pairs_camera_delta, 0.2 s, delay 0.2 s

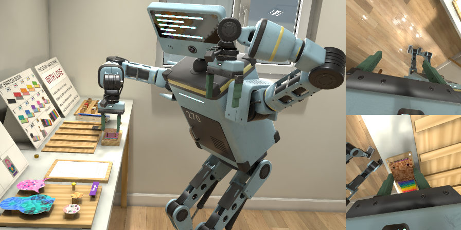R -274 59 1563, -7 96 27, -100 -7 -2, 53. L 150 -50 1082, -7 96 28, -56 -27 78, 110. Base. Camera 1378, 7 -96 -28

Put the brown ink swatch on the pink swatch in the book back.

R: position x=+3 y=+4 z=+6 rotation rx=+0.2 ry=-3.4 rz=-1.0 grip=-4 | L: position x=+0 y=+0 z=+0 | base forward=+0 left=+0 turn_left=+0.0
